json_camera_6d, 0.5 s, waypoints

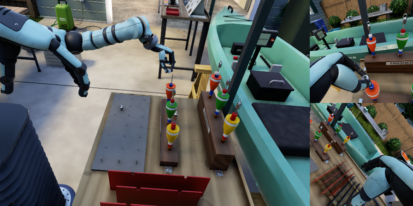R -153 -23 280, -8 77 63, 99 -3 16, 81, tips 13 -10 103, 18 89 104, 3 90 105. L 56 -137 816, 17 96 21, -88 24 -41, 3, tips 14 -29 105, 13 -52 105, 6 -38 53. Base. Camera 616, 7 -77 -63
{"right": {"position": [-0.153, -0.023, 0.280], "rotation": [-0.140, -0.635, 0.760, 0.987, -0.031, 0.155], "gripper": 0.081, "thumb": [0.013, -0.010, 0.103], "index": [0.018, 0.089, 0.104], "middle": [0.003, 0.090, 0.105]}, "left": {"position": [0.056, -0.137, 0.816], "rotation": [0.445, 0.115, -0.888, -0.880, 0.243, -0.409], "gripper": 0.003, "thumb": [0.014, -0.029, 0.105], "index": [0.013, -0.052, 0.105], "middle": [0.006, -0.038, 0.053]}, "base": [0.000, 0.000, 0.000]}

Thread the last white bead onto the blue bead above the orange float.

{"right": {"position": [-0.153, -0.023, 0.280], "rotation": [-0.140, -0.635, 0.760, 0.987, -0.031, 0.156], "gripper": 0.081, "thumb": [0.013, -0.010, 0.103], "index": [0.018, 0.089, 0.104], "middle": [0.003, 0.090, 0.105]}, "left": {"position": [0.067, -0.145, 0.822], "rotation": [0.446, 0.117, -0.887, -0.878, 0.250, -0.408], "gripper": 0.000, "thumb": [0.014, -0.040, 0.101], "index": [0.015, -0.042, 0.102], "middle": [0.006, -0.038, 0.053]}, "base": [0.000, 0.000, 0.000]}
